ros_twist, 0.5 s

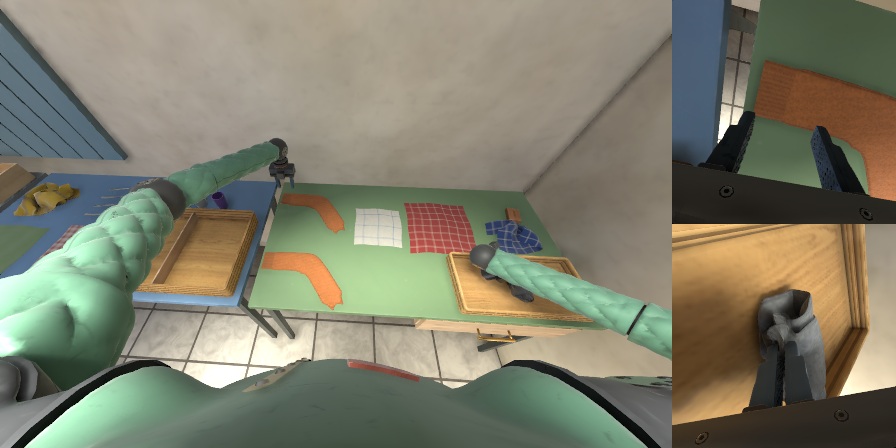R 500 -682 845, -13 -78 -62, -10 -61 79, 5. L 970 247 901, 0 0 -100, -5 -100 0, 56. Base. Head 0 52. Camera 139 -4 1668, 61 0 -79, 0 -100 0

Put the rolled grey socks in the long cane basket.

right_twist: {linear: {x: -0.002, y: -0.012, z: 0.019}, angular: {x: 0.00, y: 0.01, z: 0.00}}
right_gripper: {position: 0.040}
left_twist: {linear: {x: 0.000, y: 0.000, z: 0.000}, angular: {x: 0.00, y: 0.00, z: 0.00}}
left_gripper: {position: 0.056}
cmd_vel: {linear: {x: 0.000, y: 0.000}, angular: {z: 0.000}}
head: {pan: 0.00, tilt: 0.00}
